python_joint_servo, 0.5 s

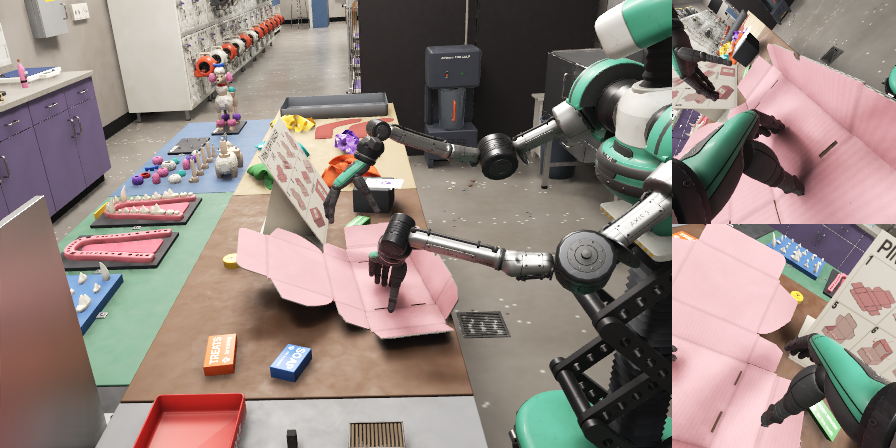R joints 59 15 -18 65 32 -83 14, 669 -184 905, -16 22 -96, 99 4 -16, 96, tips 15 -12 123, 21 106 124, 4 106 125, -13 107 122, -28 103 103. L joints 58 19 -43 62 75 -74 -71, 594 66 816, 13 -1 -99, 1 100 -1, 90, tips 13 5 125, 21 -100 126, 4 -100 125, -13 -102 122, -28 -101 104. Torso joints 242. Base. Camera 663 1177 1476, 4 -92 -40, -100 -2 -5
right.servo_j([1.032, 0.265, -0.322, 1.133, 0.566, -1.441, 0.242])
right.gripper.move(0.096)
right.move_thumb(0.015, -0.012, 0.123)
right.move_index(0.021, 0.106, 0.124)
right.move_middle(0.004, 0.106, 0.125)
right.move_ring(-0.013, 0.107, 0.122)
right.move_little(-0.028, 0.103, 0.103)
left.servo_j([1.013, 0.326, -0.753, 1.090, 1.309, -1.300, -1.235])
left.gripper.move(0.090)
left.move_thumb(0.013, 0.005, 0.125)
left.move_index(0.021, -0.100, 0.126)
left.move_middle(0.004, -0.100, 0.125)
left.move_ring(-0.013, -0.102, 0.122)
left.move_little(-0.028, -0.101, 0.104)
torso.move(0.242)
base.move(0.000, 0.000, 0.000)

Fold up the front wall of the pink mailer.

right.servo_j([1.035, 0.264, -0.323, 1.128, 0.565, -1.439, 0.240])
right.move_thumb(0.014, -0.013, 0.123)
right.move_middle(0.004, 0.107, 0.126)
right.move_ring(-0.013, 0.106, 0.122)
right.move_little(-0.028, 0.104, 0.102)
left.servo_j([1.009, 0.325, -0.752, 1.081, 1.311, -1.296, -1.240])
left.gripper.move(0.088)
left.move_thumb(0.015, 0.003, 0.125)
left.move_middle(0.004, -0.101, 0.125)
left.move_ring(-0.012, -0.101, 0.122)
